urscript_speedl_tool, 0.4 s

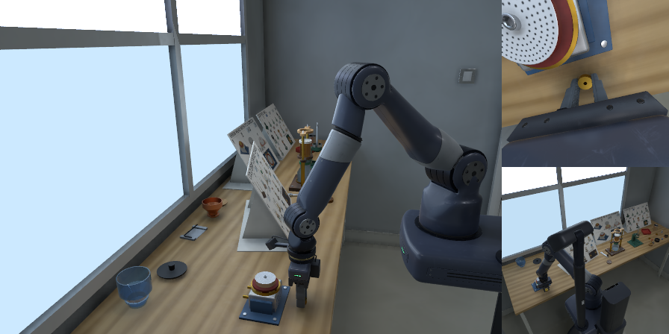R 107 624 805, 1 100 1, 28 -1 96, 25. Base. Camera 1420, -1 31 95, 100 4 0

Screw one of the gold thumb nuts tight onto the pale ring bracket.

speedl(in_tool([0.000, 0.000, -0.035, 0.00, 0.00, 0.00]), a=5)
rq_move(255)
set_base([0.000, 0.000, 0.000])
